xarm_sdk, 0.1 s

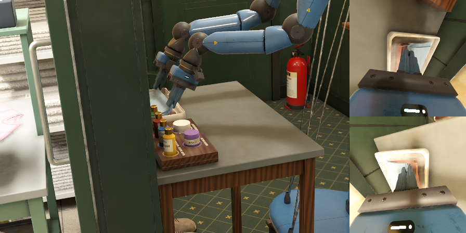R 658 -143 50, 49 7 -87, -86 -12 -50, 4. L 629 73 52, 50 7 -86, 86 12 50, 4. Base. Camera 764 1792 649, -8 -93 -35, -99 11 -7
right.set_servo_cartesian([658.4, -143.0, 50.4, -150.2, 0.0, -82.0])
right.set_gripper_position(39)
left.set_servo_cartesian([629.1, 72.5, 52.0, 149.8, 0.1, 97.9])
left.set_gripper_position(39)
base.move(0.0, 0.0, 0.0)

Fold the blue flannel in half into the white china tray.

right.set_servo_cartesian([657.9, -143.1, 51.1, -150.0, 0.0, -81.9])
right.set_gripper_position(0)
left.set_servo_cartesian([628.6, 72.6, 52.6, 149.6, 0.1, 97.9])
left.set_gripper_position(0)
